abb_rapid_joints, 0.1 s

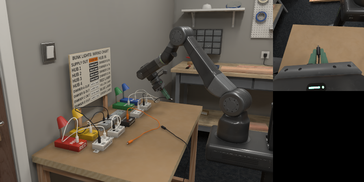R joints 20 53 70 -17 91 -24, 468 -283 106, -61 -10 -79, -16 99 0, 12. Torso joints 426. Base. Camera 81 1183 567, 37 -89 -27, -92 -38 -1
MoveAbsJ [19.7,52.9,70.0,-17.3,91.2,-24.1], vmax, fine, tool0;
g_MoveTo 12.5;
Set_torso [425.5];
Set_base [0.0,0.0,0.0];

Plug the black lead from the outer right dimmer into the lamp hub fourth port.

MoveAbsJ [18.1,46.7,68.7,-11.9,88.7,-26.4], vmax, fine, tool0;
g_MoveTo 0.1;
Set_base [0.1,-0.2,0.0];
